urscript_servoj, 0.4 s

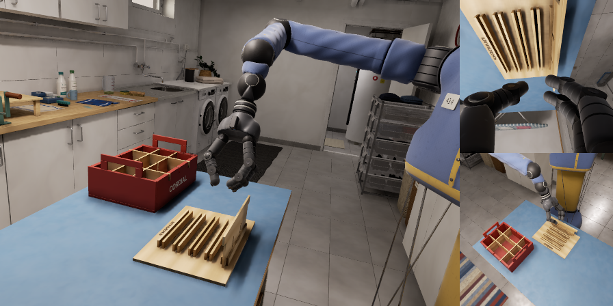R joints 101 37 -106 115 -45 -3 18, 754 21 1030, 23 49 -84, -86 50 6, 26, tips 0 -25 176, 15 24 178, -15 24 178. Torso joints 740. Camera 847 785 1330, -12 -95 -29, -99 10 10
servoj([1.7571, 0.6532, -1.8531, 2.0022, -0.7934, -0.0608, 0.3109])
rq_move(211)
set_thumb([0.000, -0.025, 0.176])
set_index([0.015, 0.024, 0.178])
set_middle([-0.015, 0.024, 0.178])
set_torso([0.740])

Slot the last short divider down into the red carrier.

servoj([1.7111, 0.6105, -1.8637, 1.9943, -0.7616, -0.0054, 0.1526])
rq_move(210)
